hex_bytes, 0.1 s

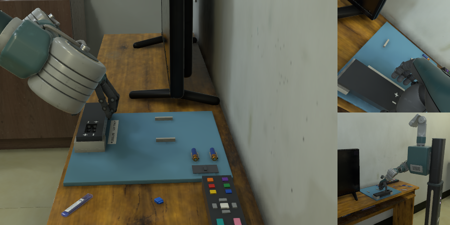R -183 449 1072, -1 100 0, 100 1 5, 66, tips 15 6 124, 21 87 125, 4 87 125, -13 87 122, -27 87 110. Base. Camera 516, 0 39 92, 100 1 0

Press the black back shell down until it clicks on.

8008008008008008004DC800800800800800800800800800800800800800800800800800800
